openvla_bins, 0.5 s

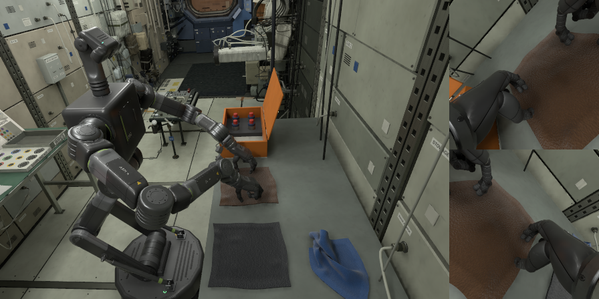R 100 201 1103, 10 83 55, 96 -23 17, 46, tips 15 17 124, 23 77 125, 6 78 125, -10 40 66, -21 39 60. L 94 98 1262, 9 83 54, -97 -4 23, 46, tips 15 -16 124, 24 -77 125, 6 -78 125, -10 -40 66, -21 -39 60. Base. Camera 797, -7 -83 -55

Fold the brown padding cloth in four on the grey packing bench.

128 129 129 128 128 128 123 128 128 128 128 128 128 128 128 128 128 128 128 128 128 128 128 128 128 128 128 128 121 128 128 129 128 128 128 128 128 128 128 128 128 128 128 128 128 128 128
